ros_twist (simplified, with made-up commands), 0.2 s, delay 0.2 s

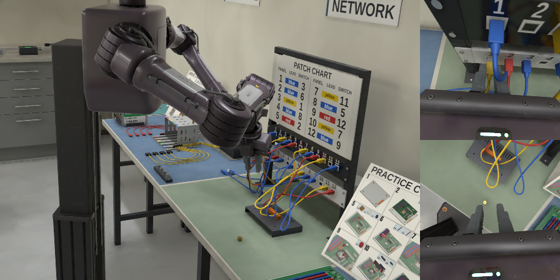R 411 36 265, 14 34 -93, 93 -38 0, 23. L 483 469 161, 63 33 -71, 46 -89 0, 13. Base. Camera 336 -1365 805, -4 95 -31, 100 6 4

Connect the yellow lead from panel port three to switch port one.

right_twist: {linear: {x: -0.002, y: -0.001, z: 0.001}, angular: {x: 0.00, y: 0.00, z: 0.00}}
right_gripper: {position: 0.023}
left_twist: {linear: {x: 0.006, y: 0.002, z: -0.005}, angular: {x: 0.00, y: 0.00, z: 0.00}}
left_gripper: {position: 0.000}
cmd_vel: {linear: {x: 0.000, y: 0.000}, angular: {z: 0.00}}
